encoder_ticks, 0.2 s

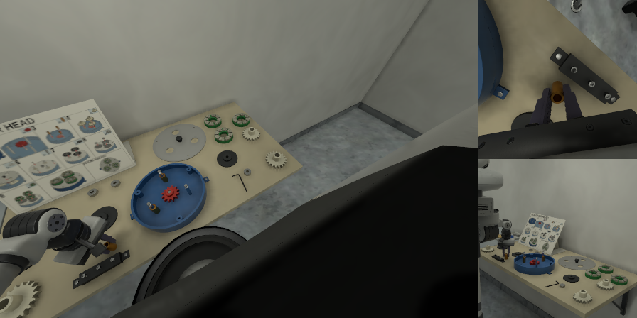R joints -107 99 102 124 89 75 110, 514 291 33, 0 0 -100, -81 58 0, 21. Torso joints 619. Base. Camera 236 -35 603, 54 -29 -79, -47 -88 0
833,3179,3212,3457,3061,2897,3296,21,619,0,0,2048

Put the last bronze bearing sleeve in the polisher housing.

833,3179,3212,3457,3061,2898,3296,0,619,0,0,2048
